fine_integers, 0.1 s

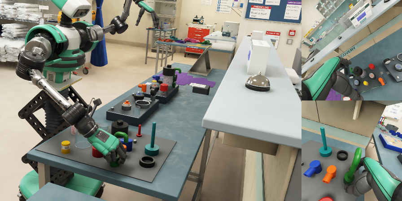R 536 -593 36, 8 38 -92, 98 -21 0, 43, tips 15 18 125, 24 76 125, 7 76 125, -10 40 66, -21 40 59. L 426 252 447, 0 0 -100, -100 0 0, 96, tips 15 12 123, 21 -106 124, 4 -106 125, -13 -107 122, -28 -104 102. Base. Camera 818 -1459 575, -18 93 -33, 97 21 8
53645,-59293,3597,-22227,-17907,-4502,4277,1523,1787,12456,2357,7574,12533,663,7554,12513,-962,4035,6608,-2107,3953,5945,42649,25220,44682,-22212,22165,47,9600,1507,1201,12308,2108,-10567,12423,399,-10620,12530,-1252,-10690,12154,-2813,-10441,10220,0,0,0

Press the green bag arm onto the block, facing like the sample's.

53698,-59084,3152,-22235,-17911,-4516,3464,1523,2287,12456,2357,7074,12533,663,7054,12513,-964,4038,6606,-2133,4005,5878,42631,25233,44684,-22212,22167,45,9600,1507,1201,12308,2108,-10566,12423,399,-10619,12530,-1252,-10691,12154,-2813,-10440,10220,-9,7,2
